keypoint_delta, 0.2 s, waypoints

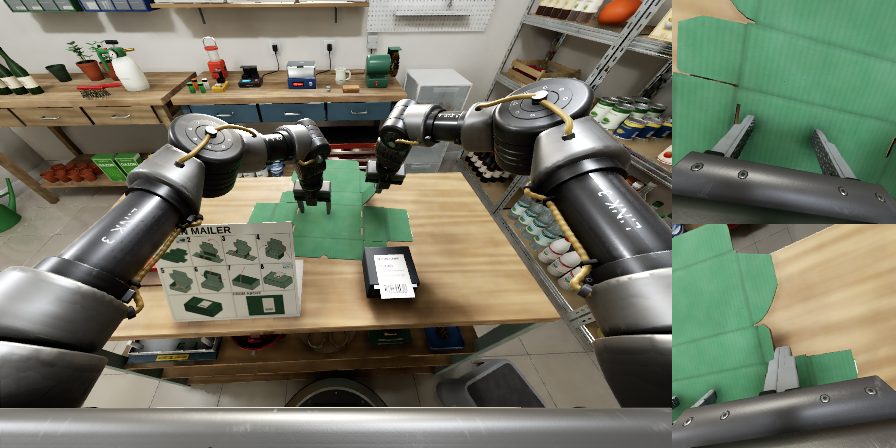R 144 490 593, -2 94 35, 100 5 -8, 0. L -71 543 549, 1 99 15, 100 0 -7, 79. Base. Head 0 49. Camera 1419, 0 75 66, 100 0 0

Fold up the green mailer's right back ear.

R477510506475496500474501500 L500512501501500498501500499 B500500501 E500500
